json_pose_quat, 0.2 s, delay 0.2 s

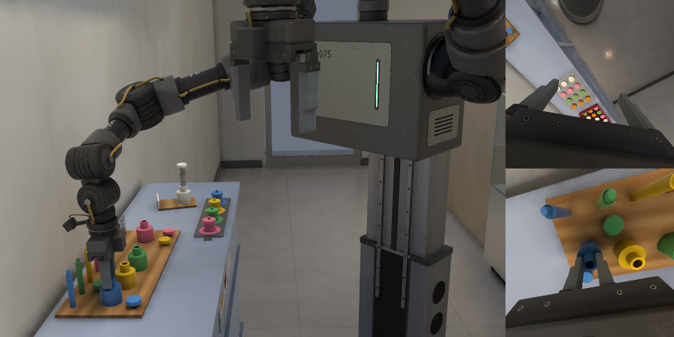R 561 -347 66, 0 0 -100, -69 -73 0, 23. L 576 236 524, 0 0 -100, 0 100 0, 110. Base. Camera 1051 741 657, -63 -73 -28, -75 66 -3
{"right": {"position": [0.561, -0.347, 0.066], "rotation": [0.001, -0.929, 0.369, 0.001], "gripper": 0.023}, "left": {"position": [0.576, 0.236, 0.524], "rotation": [0.000, 0.000, -1.000, 0.000], "gripper": 0.110}, "base": [0.000, 0.000, 0.000]}

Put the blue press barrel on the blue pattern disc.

{"right": {"position": [0.536, -0.363, 0.127], "gripper": 0.017}}
